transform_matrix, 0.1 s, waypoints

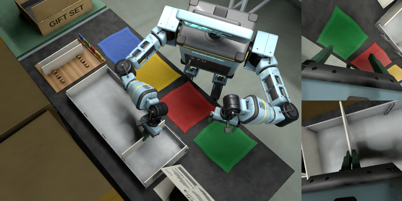R 622 -175 95, 42 -21 -89, -46 -89 -1, 5. L 469 170 207, 0 0 -100, 0 -100 0, 110. Base. Camera 1140 69 1479, -46 -18 -87, -36 93 0
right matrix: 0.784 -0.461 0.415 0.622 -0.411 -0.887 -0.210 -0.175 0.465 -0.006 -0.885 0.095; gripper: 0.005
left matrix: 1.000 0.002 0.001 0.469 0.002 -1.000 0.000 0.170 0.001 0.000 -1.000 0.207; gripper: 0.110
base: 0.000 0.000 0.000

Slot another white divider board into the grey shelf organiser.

right matrix: 0.790 -0.462 0.404 0.623 -0.411 -0.887 -0.210 -0.175 0.455 0.000 -0.891 0.085; gripper: 0.000
left matrix: 1.000 0.001 0.000 0.469 0.001 -1.000 0.000 0.171 0.000 0.000 -1.000 0.207
